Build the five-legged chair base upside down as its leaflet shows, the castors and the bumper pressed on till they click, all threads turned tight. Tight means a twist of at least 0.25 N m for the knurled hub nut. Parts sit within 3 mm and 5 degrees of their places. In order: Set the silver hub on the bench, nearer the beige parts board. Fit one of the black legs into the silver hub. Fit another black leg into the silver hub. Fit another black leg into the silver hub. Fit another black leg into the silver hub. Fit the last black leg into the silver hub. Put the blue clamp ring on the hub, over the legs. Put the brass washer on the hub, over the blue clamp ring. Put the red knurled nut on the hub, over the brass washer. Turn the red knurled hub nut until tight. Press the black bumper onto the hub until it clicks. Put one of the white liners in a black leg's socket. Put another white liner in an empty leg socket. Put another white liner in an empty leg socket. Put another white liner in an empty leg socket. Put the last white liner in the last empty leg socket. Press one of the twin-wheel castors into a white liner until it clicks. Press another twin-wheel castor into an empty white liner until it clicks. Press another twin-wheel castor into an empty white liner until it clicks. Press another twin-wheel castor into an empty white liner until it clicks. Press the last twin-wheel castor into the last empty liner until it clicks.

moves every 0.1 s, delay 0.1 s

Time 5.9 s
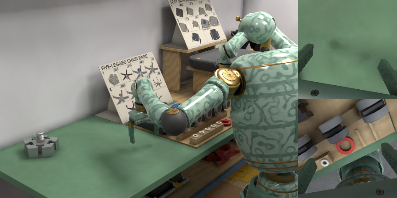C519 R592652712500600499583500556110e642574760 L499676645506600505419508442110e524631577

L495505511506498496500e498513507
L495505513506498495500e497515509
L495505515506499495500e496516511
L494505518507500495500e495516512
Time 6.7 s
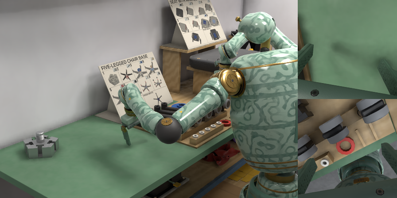C519 R592652712500600500583500556110e642574760 L494681660522595523423531444110e519643588

L494501530508502495500e490514524
L494501532508503495500e490513525
L494501535508504495500e489512527
L494501538509505494500e489512530
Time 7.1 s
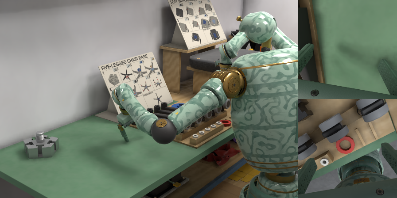C519 R593652712500600500583500556110e642575760 L491680671529591531424541449110e514645598

L496502540509506494500e490512533
L499505541509507493500e491511535
L502509541507508492500e491509537
L504513544506509492500e492509540
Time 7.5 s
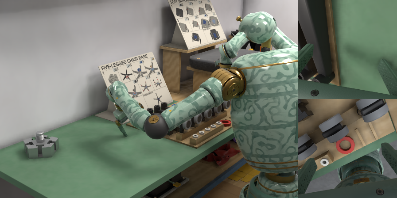C519 R593652712500600500583500556110e642574760 L489679685538587533425549456109e508645610

L498502501500500500500 B500500501
L498501501
L499500501503501499500
hold
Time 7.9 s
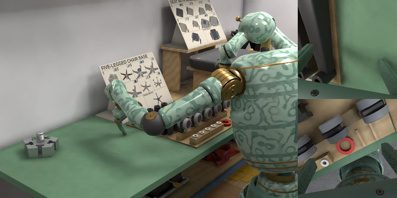C519 R592652713500600499583500556110e642575760 L489679686537588531425548453110e508644610

hold
hold
L502501502
L505500506502503500500
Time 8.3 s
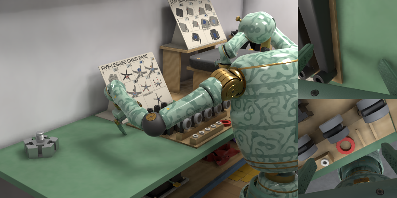C519 R592652712500600499583500556110e642574760 L489679685537587532425549455110e508645609

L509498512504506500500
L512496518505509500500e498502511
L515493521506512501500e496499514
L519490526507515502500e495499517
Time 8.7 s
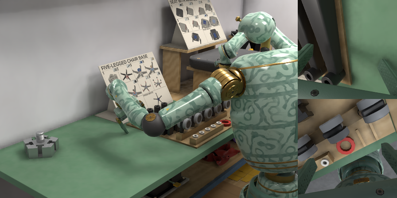C519 R592652712500600499583500556110e642574760 L492678691540585533421551465110e507645614

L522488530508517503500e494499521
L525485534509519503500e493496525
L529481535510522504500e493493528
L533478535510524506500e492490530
